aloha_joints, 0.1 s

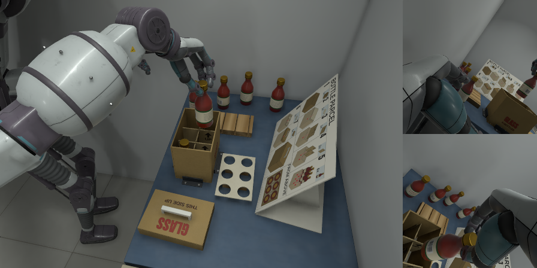R joints 73 76 -52 121 78 -57 -17, 636 -334 330, 34 -17 -92, 58 81 7, 18, tips 22 36 153, 30 78 154, 6 72 154. L joints -19 5 0 138 66 -38 11, 407 46 145, 29 -91 -28, -94 -23 -24, 119, tips 21 13 152, 30 -130 154, 6 -130 154. Torso joints 540. Camera 528 -943 776, 11 69 -72, 98 -20 -3
[-0.339, 0.088, 0.003, 2.402, 1.148, -0.660, 0.184, 1.00, 0.021, 0.013, 0.152, 0.030, -0.130, 0.154, 0.006, -0.130, 0.154, 1.279, 1.320, -0.901, 2.105, 1.358, -0.993, -0.296, 0.15, 0.022, 0.036, 0.153, 0.030, 0.078, 0.154, 0.006, 0.072, 0.154, 0.540]

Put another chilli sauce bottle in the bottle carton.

[-0.339, 0.088, 0.003, 2.402, 1.148, -0.660, 0.184, 1.00, 0.021, 0.013, 0.152, 0.030, -0.130, 0.154, 0.006, -0.130, 0.154, 1.243, 1.311, -0.918, 2.090, 1.336, -0.969, -0.313, 0.03, 0.024, 0.060, 0.145, 0.029, 0.062, 0.149, 0.006, 0.065, 0.151, 0.540]
